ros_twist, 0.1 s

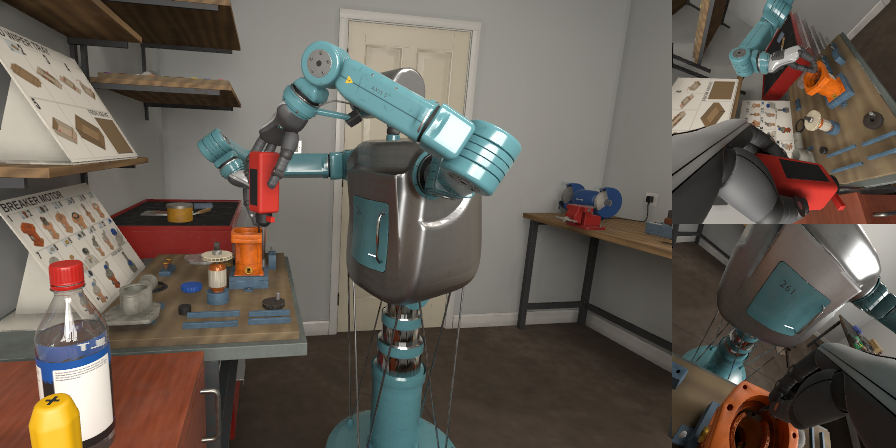R 436 -78 191, 0 1 -100, -86 51 0, 0, tips 15 44 124, 23 54 125, 6 53 125. L 505 259 330, 33 9 -94, -26 97 0, 36, tips 15 -20 124, 21 -71 126, 4 -72 126. Base. Camera 693 963 392, -42 -89 -19, -91 42 3

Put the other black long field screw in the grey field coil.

right_twist: {linear: {x: -0.002, y: 0.001, z: -0.028}, angular: {x: 0.00, y: 0.00, z: 0.00}}
right_gripper: {position: 0.000}
right_thumb: {thumb_x: 0.000, thumb_y: 0.000, thumb_z: 0.000}
right_index: {index_x: 0.000, index_y: 0.000, index_z: 0.000}
right_middle: {middle_x: 0.000, middle_y: 0.000, middle_z: 0.000}
left_twist: {linear: {x: 0.000, y: 0.000, z: 0.000}, angular: {x: 0.00, y: 0.00, z: 0.00}}
left_gripper: {position: 0.022}
left_thumb: {thumb_x: 0.000, thumb_y: 0.000, thumb_z: 0.000}
left_index: {index_x: 0.000, index_y: 0.000, index_z: 0.000}
left_middle: {middle_x: 0.000, middle_y: 0.000, middle_z: 0.000}
cmd_vel: {linear: {x: 0.000, y: 0.000}, angular: {z: 0.00}}
